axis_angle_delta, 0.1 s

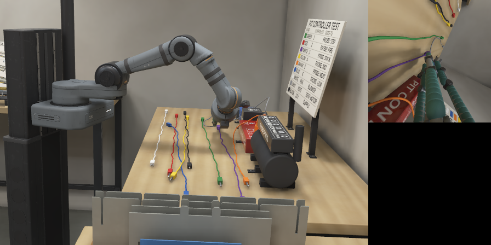R 546 344 907, -31 81 -50, -90 -8 43, 28. Base. Camera 1033 -1457 1347, -33 92 -23, 94 34 3

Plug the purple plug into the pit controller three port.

position: -0.2 0.7 0.0; rotation: -0.36 -0.83 0.43 0.1
base: 0.0 0.0 0.0
